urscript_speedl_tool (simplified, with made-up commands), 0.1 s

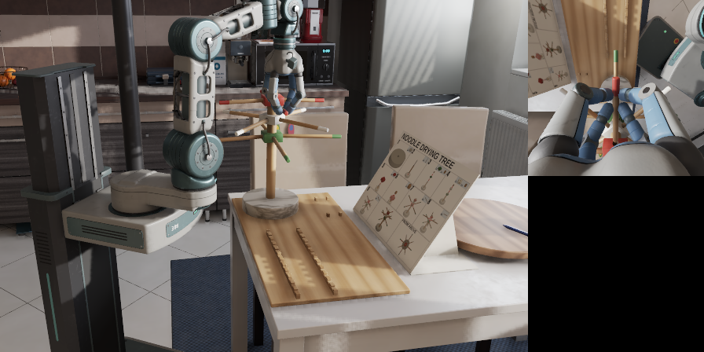R 57 316 1435, 1 100 0, -83 1 56, 17, tips 0 -18 157, 18 0 157, 0 18 157, -18 0 157. Base. Camera 1439, 0 34 94, 100 -1 0

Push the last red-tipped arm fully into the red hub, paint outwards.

speedl(in_tool([-0.007, 0.001, -0.007, -0.03, -0.03, -0.08]), a=5)
rq_move(252)
set_thumb([0.000, 0.000, 0.000])
set_index([0.000, 0.000, 0.000])
set_middle([0.000, 0.000, 0.000])
set_ring([0.000, 0.000, 0.000])
set_base([0.000, 0.000, 0.00])
